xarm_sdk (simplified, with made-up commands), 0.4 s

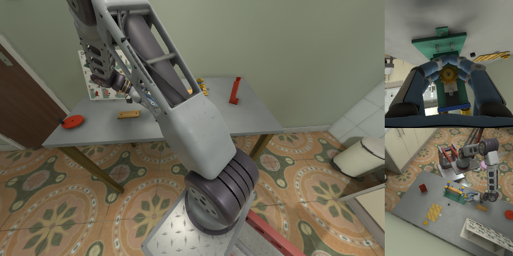R 775 -197 76, -48 -57 -66, 68 -72 13, 0, tips 18 -7 146, 18 6 146, -18 26 147, -18 -29 146. Base. Head -51 47. Camera 291 128 480, 43 -53 -73, -78 -62 0
arm.set_servo_cartesian([775.5, -197.1, 76.4, 168.6, 47.6, 34.8])
arm.set_gripper_position(0)
arm.move_thumb(18.1, -7.5, 146.1)
arm.move_index(18.4, 5.6, 145.9)
arm.move_middle(-18.4, 26.4, 146.6)
arm.move_ring(-18.4, -28.6, 146.4)
base.move(0.0, 0.0, 0.0)
head.move(-51.4, 46.8)

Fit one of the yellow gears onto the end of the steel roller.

arm.set_servo_cartesian([769.2, -203.4, 76.4, 168.6, 47.6, 34.7])
arm.move_thumb(18.1, -4.6, 145.8)
arm.move_index(18.4, 2.5, 144.3)
arm.move_middle(-18.4, 21.9, 145.9)
arm.move_ring(-18.4, -24.1, 145.8)
head.move(-51.3, 46.8)
